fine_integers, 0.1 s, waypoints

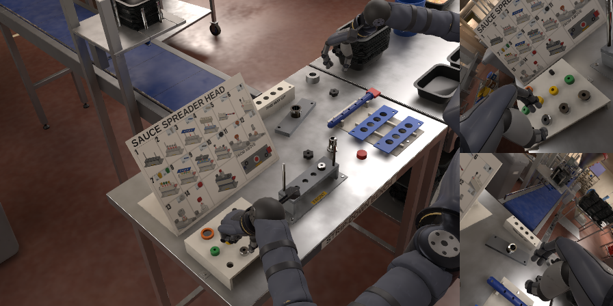R 539 -340 227, 0 0 -100, 100 -9 0, 35, tips 15 22 125, 23 72 126, 6 72 125, -10 40 66, -21 39 60. L 485 297 95, 0 0 -100, -97 22 0, 36, tips 15 -21 125, 24 -72 126, 6 -72 125, -10 -40 66, -21 -39 59. Base. Camera 6 916 1070, 47 -59 -66, -83 -55 -9
53936,-33996,22704,23130,21223,18,3519,1460,2185,12458,2338,7230,12568,601,7178,12530,-984,4016,6593,-2140,3928,5978,48511,29722,9455,-19549,24568,-70,3586,1474,-2128,12469,2412,-7222,12572,612,-7206,12526,-983,-4037,6582,-2096,-3941,5945,0,0,0

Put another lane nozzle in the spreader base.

54026,-33900,22636,22941,21251,98,3563,1468,2163,12459,2331,7258,12590,598,7196,12535,-989,4019,6520,-2117,3930,5988,48534,29770,7167,-19546,24562,-75,3613,1484,-2114,12471,2412,-7312,12569,610,-7183,12522,-991,-4041,6533,-2066,-3946,5952,-18,0,0
